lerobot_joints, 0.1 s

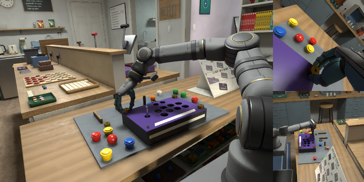R joints 54 63 85 93 -34 60 -55, 504 103 80, 0 -2 -100, 14 99 -2, 19, tips 12 24 104, 20 56 105, 6 55 105. Torso joints 448. Base. Camera -64 377 358, 83 -47 -31, -51 -86 -6
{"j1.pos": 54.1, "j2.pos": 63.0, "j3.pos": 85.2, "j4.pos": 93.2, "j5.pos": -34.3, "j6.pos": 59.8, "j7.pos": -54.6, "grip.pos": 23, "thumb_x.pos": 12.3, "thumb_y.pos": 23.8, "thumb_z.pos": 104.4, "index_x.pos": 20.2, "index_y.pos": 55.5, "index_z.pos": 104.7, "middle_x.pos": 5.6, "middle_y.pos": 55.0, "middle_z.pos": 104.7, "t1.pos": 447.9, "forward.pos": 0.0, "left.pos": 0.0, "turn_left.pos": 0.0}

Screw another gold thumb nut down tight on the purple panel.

{"j1.pos": 62.2, "j2.pos": 43.4, "j3.pos": 80.9, "j4.pos": 110.3, "j5.pos": -33.4, "j6.pos": 32.9, "j7.pos": -20.0, "grip.pos": 5, "thumb_x.pos": 13.4, "thumb_y.pos": 34.0, "thumb_z.pos": 101.9, "index_x.pos": 19.5, "index_y.pos": 52.1, "index_z.pos": 103.7, "middle_x.pos": 5.4, "middle_y.pos": 51.5, "middle_z.pos": 103.6, "t1.pos": 448.1, "forward.pos": -0.1, "left.pos": 0.2, "turn_left.pos": 0.0}
